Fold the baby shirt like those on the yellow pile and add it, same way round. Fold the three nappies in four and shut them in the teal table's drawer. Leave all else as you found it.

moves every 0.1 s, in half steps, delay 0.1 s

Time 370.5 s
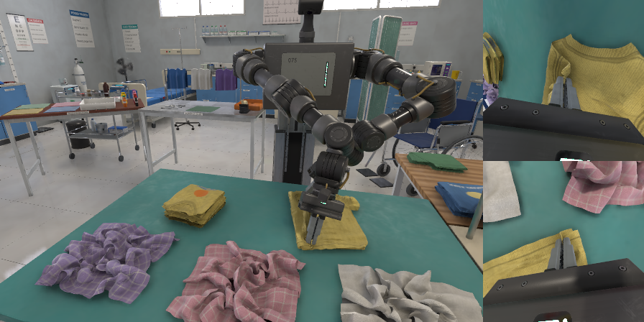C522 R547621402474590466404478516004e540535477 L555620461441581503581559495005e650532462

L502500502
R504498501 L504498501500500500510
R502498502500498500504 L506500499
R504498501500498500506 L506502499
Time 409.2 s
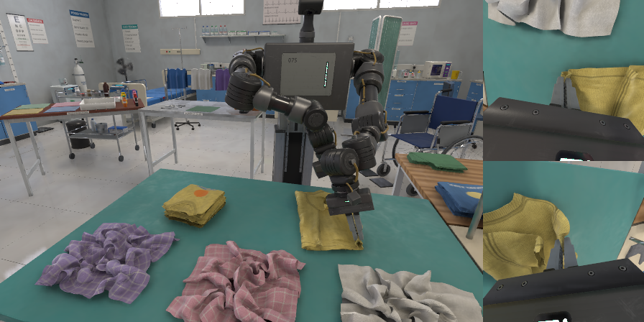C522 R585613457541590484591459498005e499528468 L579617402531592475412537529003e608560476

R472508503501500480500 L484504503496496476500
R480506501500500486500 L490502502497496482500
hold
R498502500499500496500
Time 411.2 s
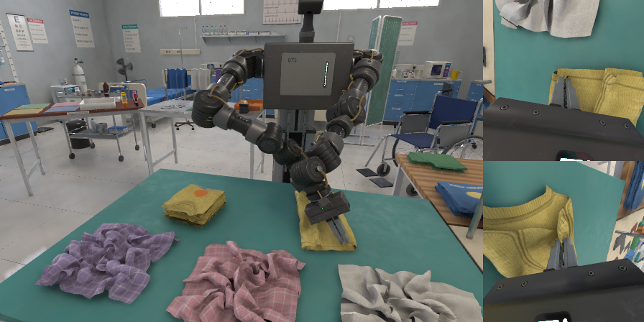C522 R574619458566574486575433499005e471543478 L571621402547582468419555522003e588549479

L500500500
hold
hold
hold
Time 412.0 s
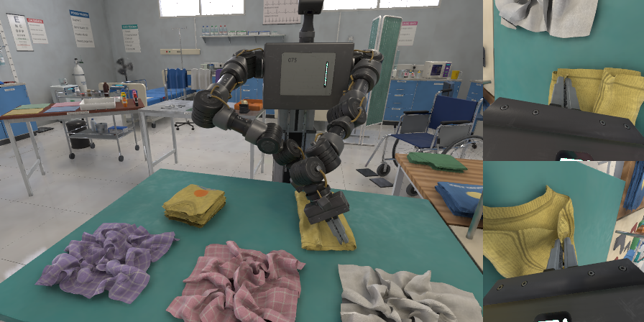C522 R574619458566574486575434499005e471544478 L570621402546582467419554522003e589550479

R498500500502500500510 L492502503497502505510
R496500503502500500504 L496500503499502504505
R496498501500500500515 L494498501500500502512
R494496501 L498498500500500500500
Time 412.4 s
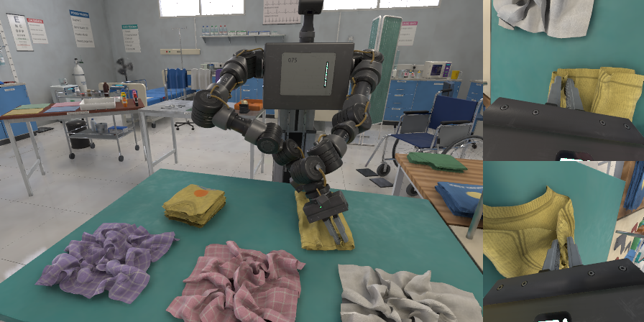C522 R573619458566574486575434499012e470543479 L569621403544583464418553522013e594554479

R494494501500500500515 L496496501500500500505
R490488500503500504500 L492492503501502504500
R484480501503502508503 L488486504501502508503
R480470499506504513500 L489476506502504514500
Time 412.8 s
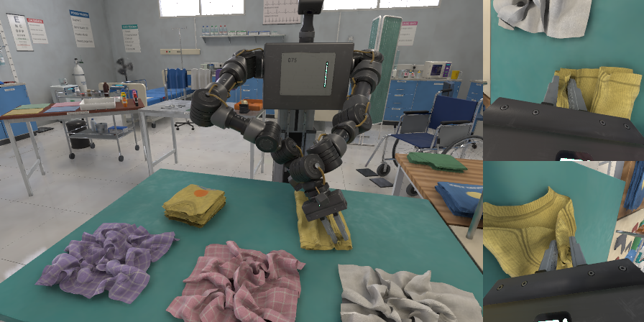C522 R572617458565575487576434498026e469542479 L568620403542583465417551522022e595555479

R476466502509506517500 L491470508503506516503
R478464502511508518500 L498468511505510519500
R482468501515512520500 L506466511507514519503
R484470501519518519500 L516466512511518518500
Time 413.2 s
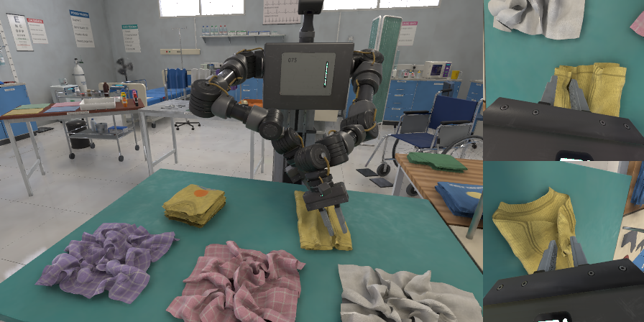C522 R567611459556582489582443491026e470534476 L567614405531588465413542527028e602561479

R486470498524522520503 L520464513513522518500
R486470498524524520500e537448480 L526464512513524518500
R488472498523524518500e538450482 L526466512513526518500
R492478499519522515500 L524474510510522514500
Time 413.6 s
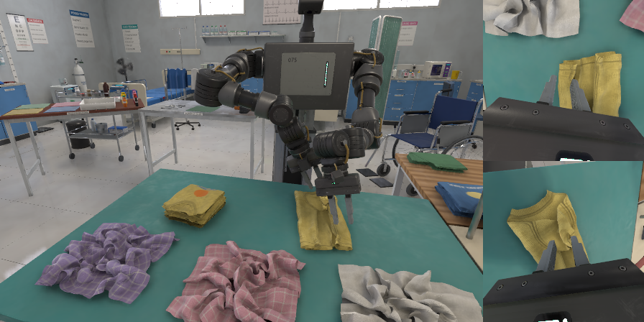C522 R565606458544590494585456472029e475525472 L571607407516594469414529543028e609568482

R494486501514518512500 L518482509508516511503
R496492501508510509500 L511490504505510505500
L504494501
L500498500
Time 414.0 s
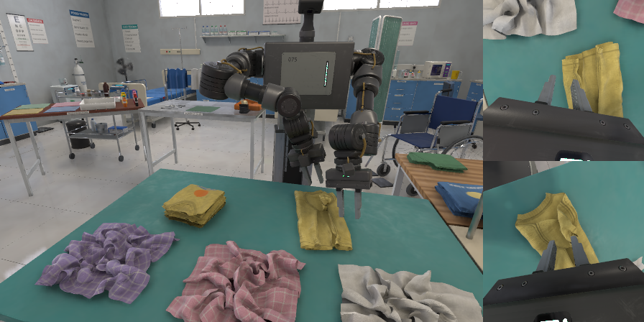C522 R564603458537593497585465461029e480520470 L574604408506596472417521552031e609572485

hold
hold
hold
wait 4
Le494490489
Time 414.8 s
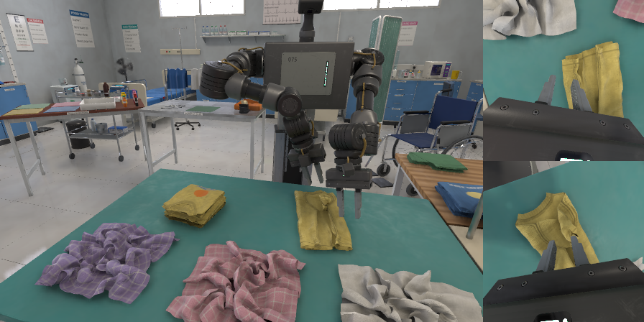C522 R564603458537593497585465461029e480519470 L574604408507596472417521552031e609572485

Le491482483
Le492474479
Le494472479
Le498468476
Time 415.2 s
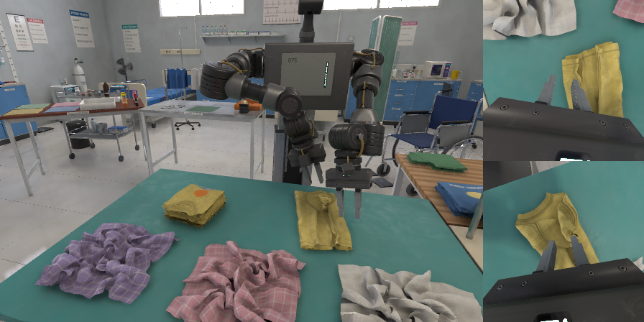C522 R564603458537593497585465461029e480519470 L574604408507596472417521552031e608569483

Le500466474
Le503460471
Le507456468
Le508462472
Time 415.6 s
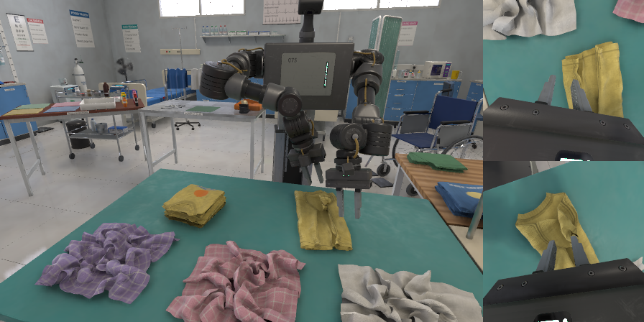C522 R564603458537593497585465461029e480519470 L574604408507596472417521552031e608563478

hold
hold
hold
hold
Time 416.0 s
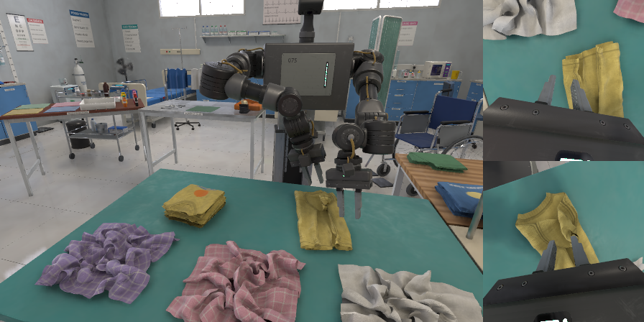C522 R564603458537593497585465461029e480520470 L574604408507596472417521552031e609558475

hold
L497496496498502500500
L492490491496506501500
L485480484492510503500e510484488
L478472479491516506500e514476484
L473466474489522506500e519470479
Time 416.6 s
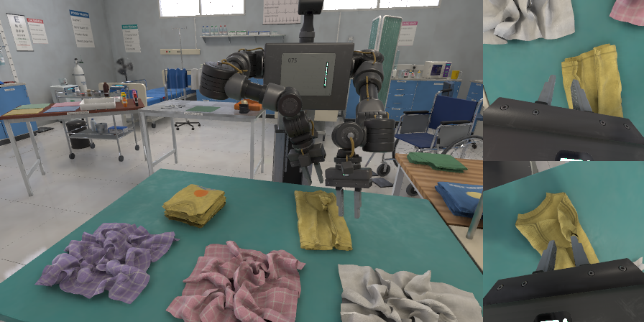C522 R564603458537593497585465461029e480520470 L572603407505595470419522554031e610557474

L469462471487528506500e524468476
L467458471485534505500e528460473
L466460475487540504500e534456472
L469464483488544504500e536450472
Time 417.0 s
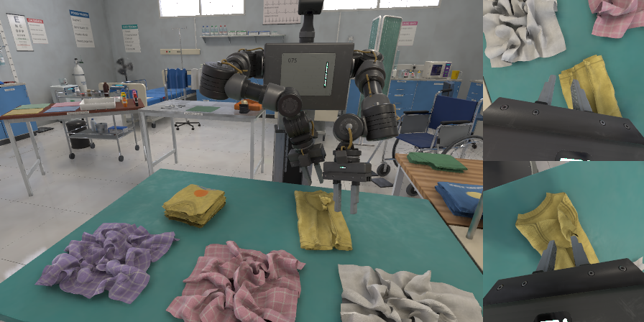C522 R564603458537593497585465461029e480520470 L567596402496592462428524565031e613551470

L474470490492548501500e540448473
L483480497496550499500e544446474
L495490507500550498500e542442475
L510500514505548495500e549440478
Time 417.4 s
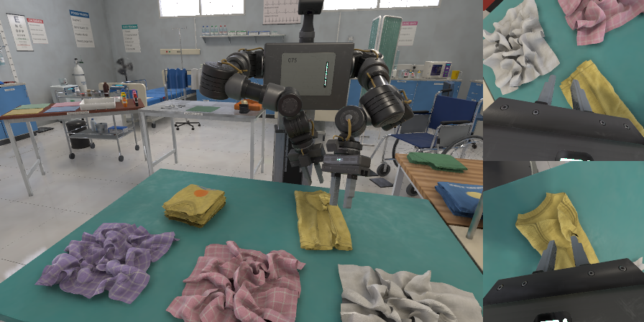C522 R564603458537593497585465461029e480519470 L562590399484590459450528582031e620541465

L528508522509546494500e551440479
L543514527515544493500e550440484
L558520531519540493500e551442488
L566520534521534492500e545448491
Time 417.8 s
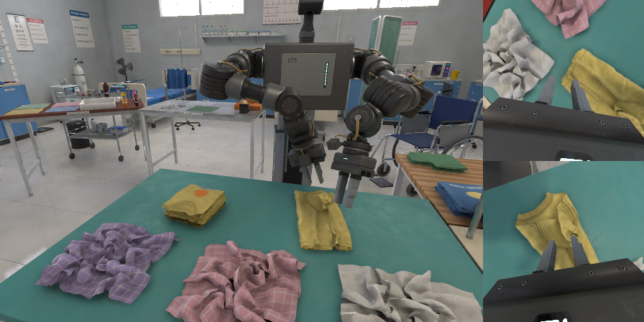C522 R564603458537593497585465461029e480520470 L566591403476592469478525594031e629531461

R500500500 L575520536523528492500e543450493
L575516536523524492500e538454496
L575512534521518492500e536460498
L566508530519514495500e528468499
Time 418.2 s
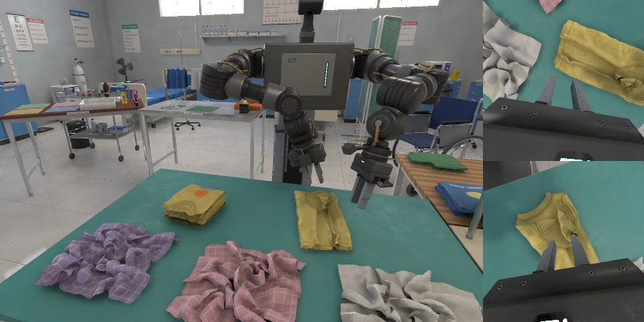C522 R564603458537593497585465461029e480520470 L579595409477596487498513599031e638521459

L555504525518510497500e522474500
L542502520514506498500e516478501
L527502514e512486498
L513500506504502499500e504494497
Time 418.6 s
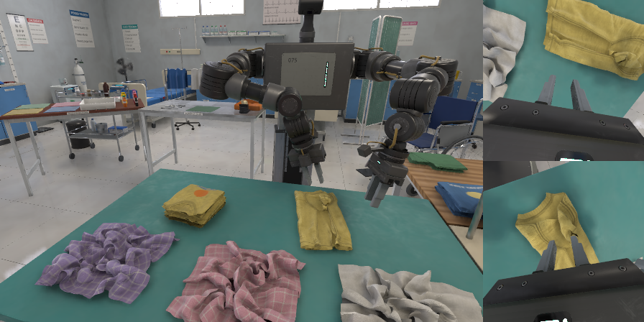C522 R564603458537593497585465461029e480520470 L590596414479598499506502600031e643516459

Le500498502
hold
L498498500
hold
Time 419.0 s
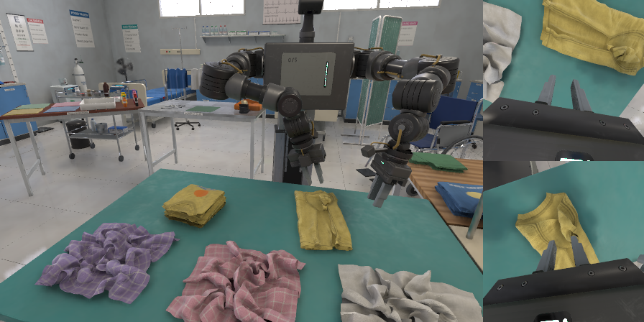C522 R564603458537593497585465461029e480519470 L592596414479598501506500600031e644515459

R504502499500498502500
R514506498499492508500
R525510494497486517500
R537514492496480525500
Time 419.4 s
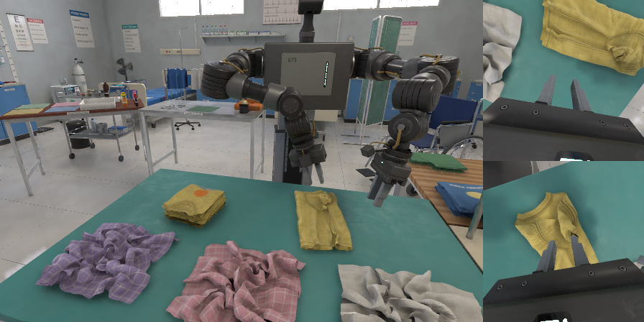C522 R564603458535593498586466462029e482519469 L591596415479598501506500600031e644515459

R541518489495476529500
R537520490497476529500
R529522491496480525500
R519524495497484521500
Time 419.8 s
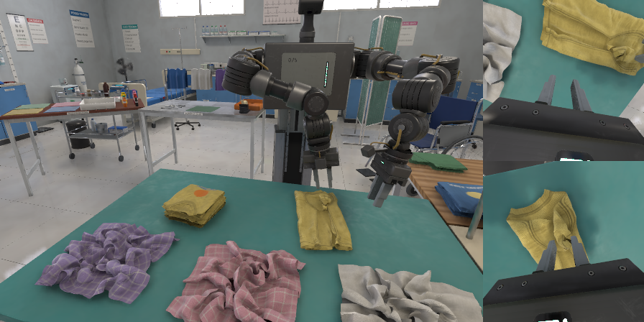C522 R571607456519598499595481476029e502516467 L592596414479598501506500600031e644515459

R512528496499488516500
R508530497500490514500
R506534497500490514500
R506532499500490512500
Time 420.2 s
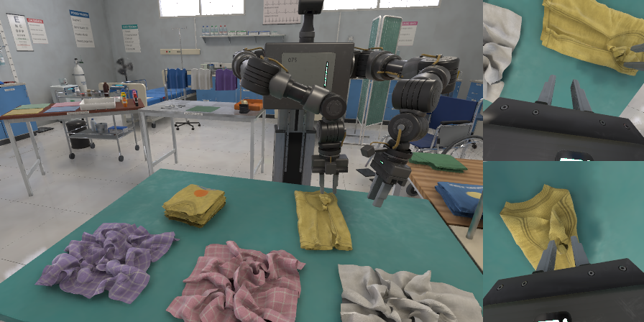C522 R574612455508600500598492485029e515517468 L591596415479598501506500600031e644515459

R506530499500492510500
R504522499499496506500
R502516500499498504500
R500508500
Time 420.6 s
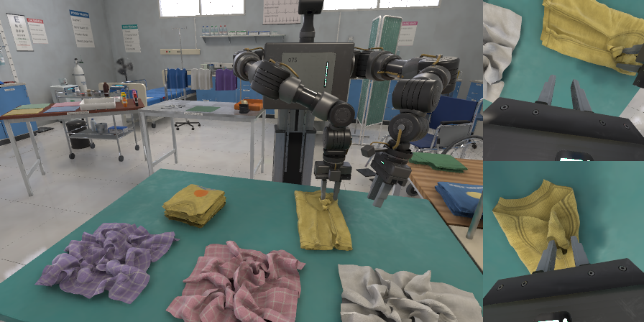C522 R575617455501600500599499490029e522519469 L592596414479598501506500600031e644515459

hold
hold
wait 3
R500500500500500500471
hold
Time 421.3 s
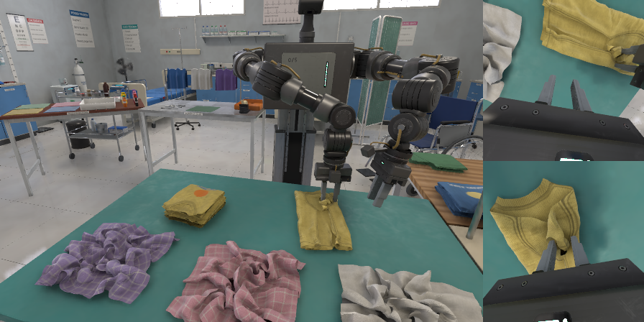C522 R575618455500600500600500490029e523520469 L591596414479598501506500600031e644515459

hold
hold
hold
hold
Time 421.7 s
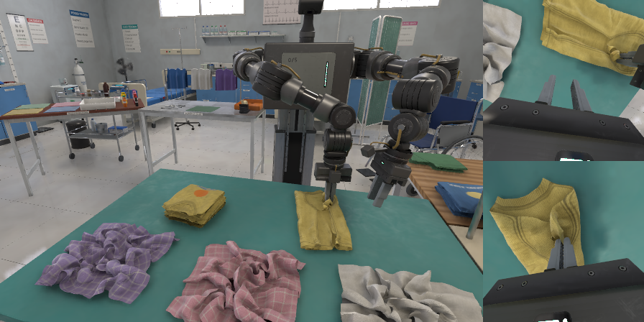C522 R575618455500600500600500490003e523520469 L591596414479598501506500600031e644515459

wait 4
R498492500500502498500
R496484501499504496500
R492476503501508492500
R490474504500510490500
R487476504500512488500
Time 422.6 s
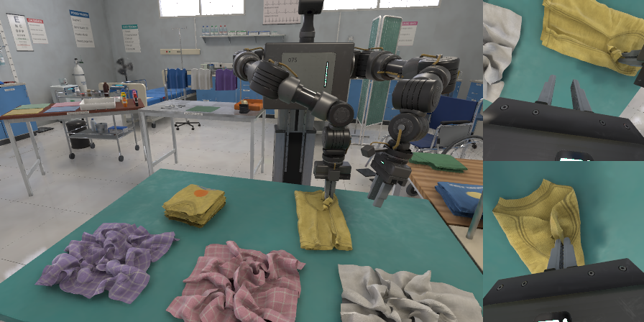C522 R575616455503600499599497488003e520519469 L592596414479598501506500600031e644515459

R488480504500514486500
R485490507502516486500
R483496507503518483500
R479500508503520483500e433510499
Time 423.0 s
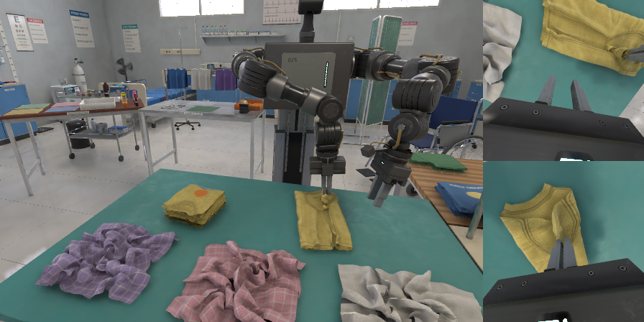C522 R572612456511599499597489479003e510518467 L591596414479598501506500600031e644515459

R477502510503522481500
R477502510503522481500
R479504509505522481500
R481508509505524479500
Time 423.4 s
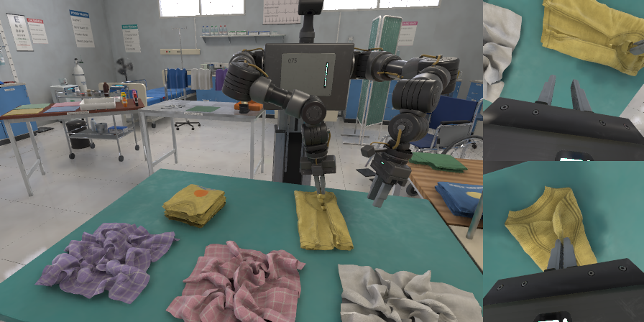C522 R568613457522598499592479466003e497521467 L591596414479598501506500600031e644515459

R486514510507524479500
R487518510507522481500
R491518506506518487500
R494512503503512491500
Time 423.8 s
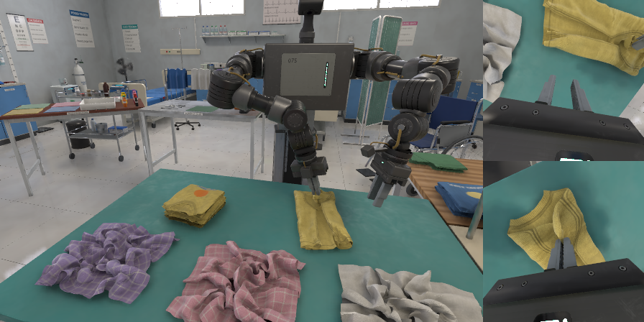C522 R565615459534594498582469452003e485527470 L591596414479598501506500600031e644515459

hold
hold
hold
hold
hold
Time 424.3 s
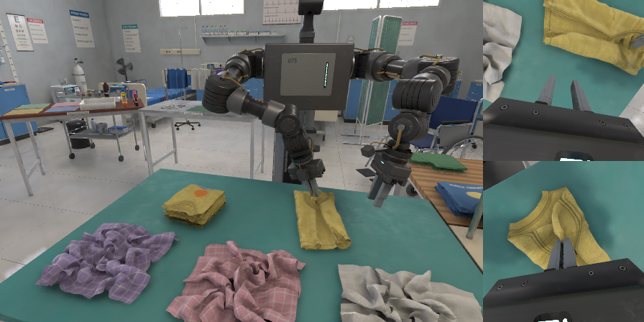C522 R565616459537593498579467448003e482530471 L591596414479598501506500600031e644515459

R502500500
hold
hold
hold
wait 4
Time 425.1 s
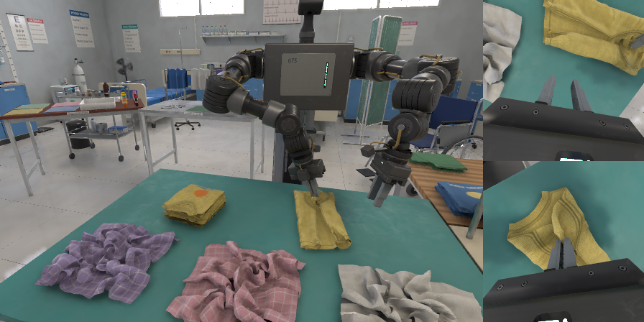C522 R565616459537593498579467448003e482530471 L591596414479598501506500600031e644515459

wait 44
R504500501500500498500
R506502499
R508506499499500494500
R510506496499500494500
R512508496501502492500
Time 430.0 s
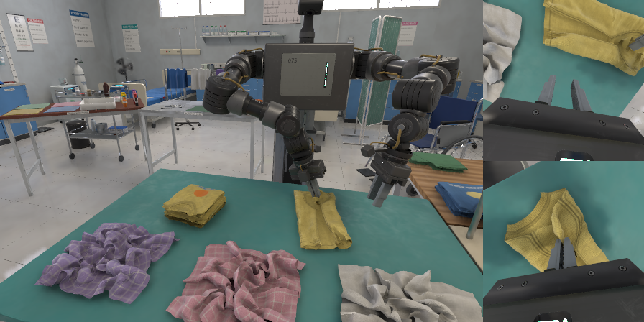C522 R566617459539592497578465448003e482531471 L591596414479598501506500600031e644515459

R512506496501500492500
R510506498
R508504499499500496500
hold
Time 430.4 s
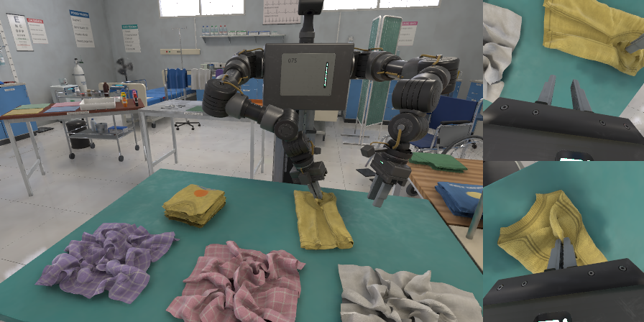C522 R568618458543590498577462448003e481533472 L591596414479598501506500600031e644515459

hold
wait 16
R502500500
hold
R504500501
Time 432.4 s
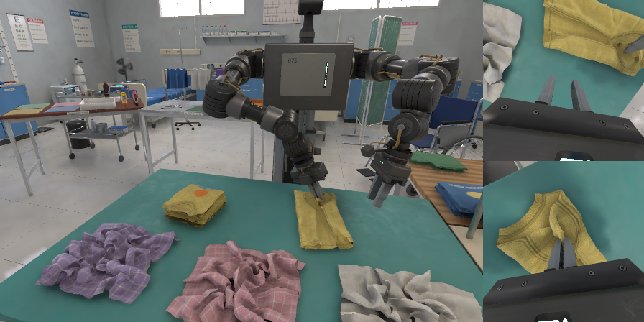C522 R568618458543590498577462448003e481534472 L591596414479598501506500600031e644515459

hold
hold
R500500500500500500510
R500500500500500500507
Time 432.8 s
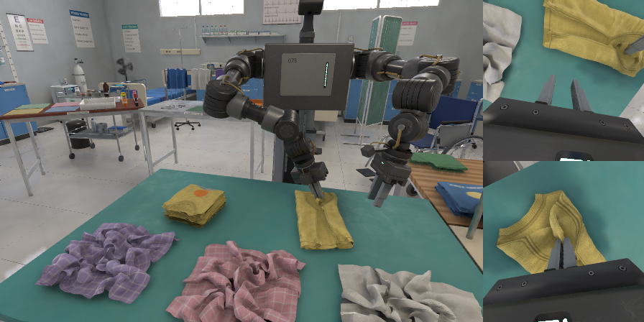C522 R569618459543590498577462448003e482534472 L591596414479598501506500600031e644515459

R500498500
hold
hold
hold
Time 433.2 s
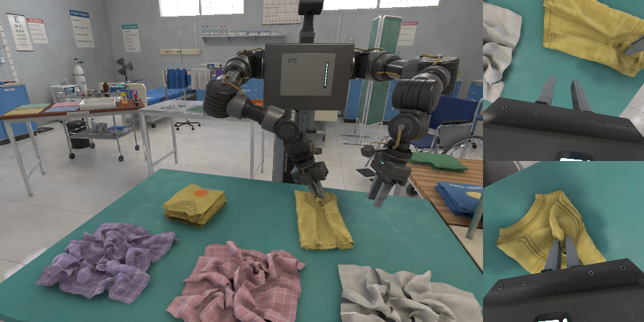C522 R569618459543590498577462448010e482534472 L591596414479598501506500600031e644515459

R500500500500500500506
R498498500
R498496500500500500504
R496490501500502500500
R494484501500502502500
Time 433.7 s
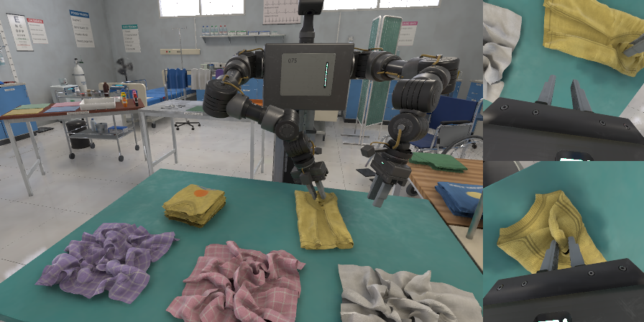C522 R569618458543590498577462448020e482534472 L591596414479598501506500600031e644515459

R490476500501504504500
R488472500503504506504
R486468498503506508500
R486468498505508507500
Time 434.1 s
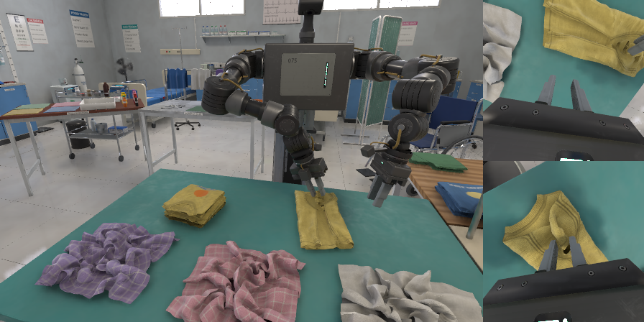C522 R567614458541591497576464446024e481531471 L591596414479598501506500600031e644515459

R483470497503510508500
R481474493505512507503 L498500500
R475478486507516507500 L496502501
R469478475510520509500 L492506501
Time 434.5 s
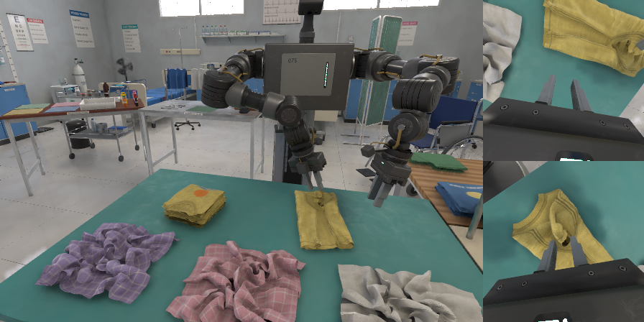C522 R564609458537593497574469441027e481526470 L591596414479598501506500600031e644515459

R466478465510526509500e499468496 L490508502
R465478457511530508500 L486510502
R464480451511534508500 L484510503
R463484447511536508503 L482512503
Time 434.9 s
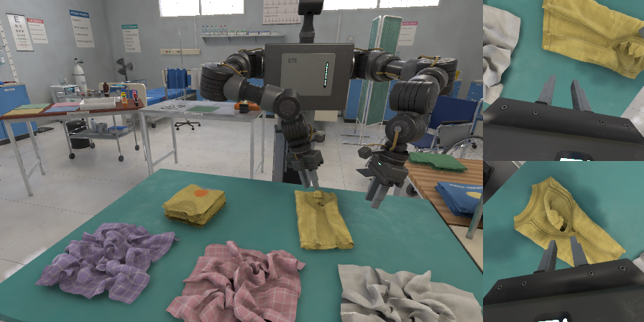C522 R558605452532595498566476428027e480520470 L590598415479598501506500600031e642516459

R465486447511536506500 L480514503
R469490448511534506504 L478516504
R474496450509534507500 L478516504
R479500449509536507500 L478516504500500498503
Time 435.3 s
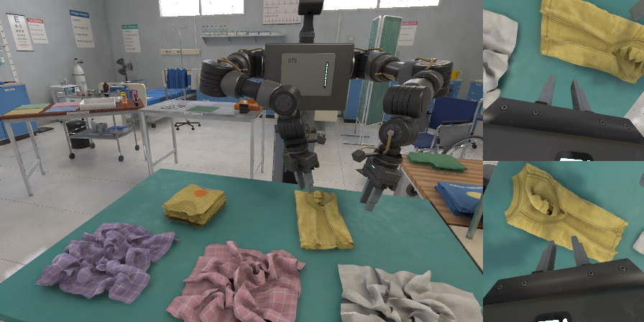C522 R551602442527596499548485414031e480518470 L586600415479598501506500600031e639518459

R481506448509538505500 L480514503
R483510444509538503500 L478514504500500500500
R481514444509540503503 L482514503
R483514444509540505500 L482514503
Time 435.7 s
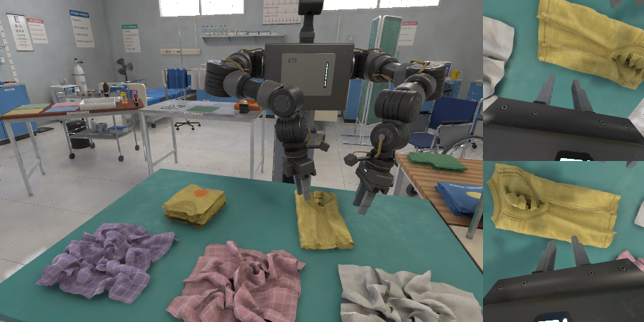C522 R548603432524597498527492404031e484518469 L582603416479598501506500600034e635520459

R485514448509538505500 L484512503
R488514453507532503500 L486510502
R490512463504526501500 L488508502
R493510473504520501500 L490506502
